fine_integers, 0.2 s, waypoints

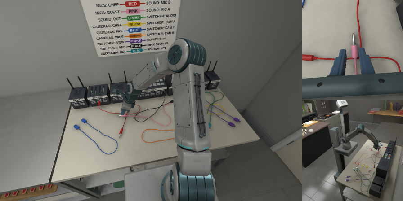R 548 208 63, 10 41 -91, 97 -23 0, 23. Base. Camera 1 134 737, 66 -13 -74, -20 -98 0
54829,20804,6295,-22205,-17555,-4923,2319,0,0,0

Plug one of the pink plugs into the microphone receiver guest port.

55135,23305,3783,-22224,-17556,-4918,2320,-6,1,3
